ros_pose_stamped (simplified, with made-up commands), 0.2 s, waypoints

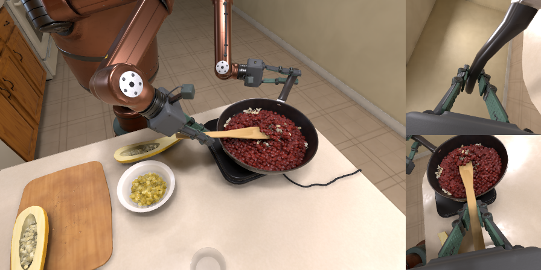R 605 -341 1098, 47 41 -78, 66 -75 0, 18. L 790 86 1071, 98 20 1, 1 2 -100, 25. Camera 760 -699 1548, -27 60 -75, 92 40 -1
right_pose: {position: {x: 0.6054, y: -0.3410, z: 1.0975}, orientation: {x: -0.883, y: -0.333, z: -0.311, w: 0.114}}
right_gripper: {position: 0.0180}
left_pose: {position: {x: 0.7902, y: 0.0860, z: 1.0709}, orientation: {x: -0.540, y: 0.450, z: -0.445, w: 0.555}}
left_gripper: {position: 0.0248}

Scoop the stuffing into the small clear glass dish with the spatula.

right_pose: {position: {x: 0.6002, y: -0.3459, z: 1.1181}, orientation: {x: -0.885, y: -0.330, z: -0.307, w: 0.114}}
right_gripper: {position: 0.0004}
left_pose: {position: {x: 0.7904, y: 0.0862, z: 1.0703}, orientation: {x: -0.541, y: 0.455, z: -0.444, w: 0.550}}
left_gripper: {position: 0.0005}
